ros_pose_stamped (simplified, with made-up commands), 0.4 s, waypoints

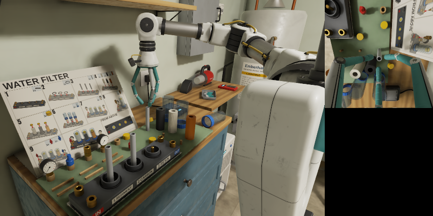R 559 -148 138, 0 0 -100, 92 -39 0, 34, tips 0 -23 199, 20 12 199, -20 11 200. Base. Camera -37 363 433, 66 -65 -38, -70 -71 2
pose: {position: {x: 0.5592, y: -0.1483, z: 0.1382}, orientation: {x: -0.833, y: -0.553, z: 0.002, w: 0.001}}
gripper: {position: 0.0335}
thumb: {thumb_x: 0.0000, thumb_y: -0.0230, thumb_z: 0.1992}
index: {index_x: 0.0199, index_y: 0.0117, index_z: 0.1993}
middle: {middle_x: -0.0205, middle_y: 0.0114, middle_z: 0.1995}
base: {forward: 0.0000, left: 0.0000, turn_left: 0.000}

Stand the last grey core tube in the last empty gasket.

pose: {position: {x: 0.5590, y: -0.1488, z: 0.1103}, orientation: {x: -0.834, y: -0.552, z: 0.002, w: 0.001}}
gripper: {position: 0.0334}
thumb: {thumb_x: 0.0000, thumb_y: -0.0224, thumb_z: 0.1992}
index: {index_x: 0.0200, index_y: 0.0118, index_z: 0.1993}
middle: {middle_x: -0.0205, middle_y: 0.0115, middle_z: 0.1995}
base: {forward: 0.0000, left: -0.0001, turn_left: 0.000}
